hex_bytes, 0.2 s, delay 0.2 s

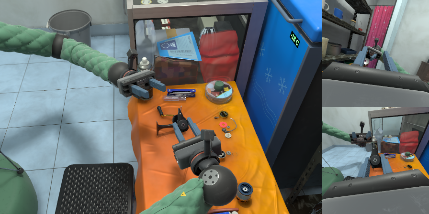R 59 632 546, -31 12 94, 93 -16 32, 30. L -20 590 639, 54 -36 -76, -83 -7 -56, 46. Camera 1336, 0 72 70, 100 0 0

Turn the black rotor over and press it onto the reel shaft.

80A79279C8A6863802FFF66284C8987AA7D08B5957
